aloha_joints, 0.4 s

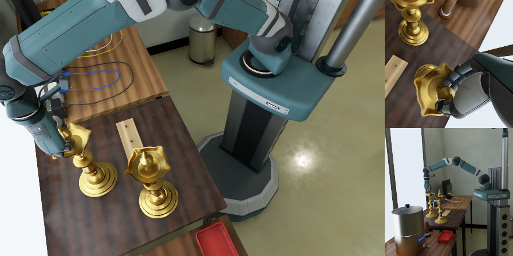R joints 22 48 62 70 -74, 606 -254 301, -36 -48 -80, 50 63 -60, 25, tips 14 26 124, 21 66 125, 4 66 125. Torso joints 697. Base. Camera 670 218 855, -43 -35 -83, -64 77 1
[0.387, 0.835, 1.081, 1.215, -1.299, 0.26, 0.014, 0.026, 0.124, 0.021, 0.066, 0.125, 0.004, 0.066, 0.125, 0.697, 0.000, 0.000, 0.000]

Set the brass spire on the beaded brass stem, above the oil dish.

[0.434, 0.908, 0.946, 1.283, -0.443, 0.10, 0.016, 0.036, 0.122, 0.021, 0.059, 0.123, 0.005, 0.062, 0.124, 0.697, 0.000, 0.000, 0.001]
